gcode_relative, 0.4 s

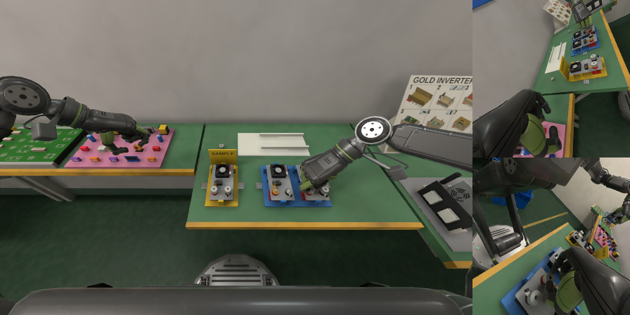R 341 -234 49, 0 -1 -100, -30 95 -1, 6, tips 18 31 107, 18 61 108, 6 44 66, -10 41 58, -21 40 53. L 421 303 149, 0 0 -100, -57 82 0, 15, tips 17 -26 106, 17 -68 108, 6 -44 74, -10 -40 66, -21 -39 60. Base. Head 0 50. Camera 98 0 495, 64 0 -77, 0 -100 0

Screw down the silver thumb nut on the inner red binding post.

T1 G91 G1 X0.3 Y-1.9 Z0.1 A0.4 B0.0 C-40.6 S0.0
T1 M100 (middle) 0.0 1.1 -1.4
T1 M100 (ring) 0.1 0.6 -1.3
T1 M100 (little) -0.3 1.1 -1.7
T2 G91 G1 X-0.4 Y-0.1 Z0.2 A0.0 B0.0 C0.0 S15.1
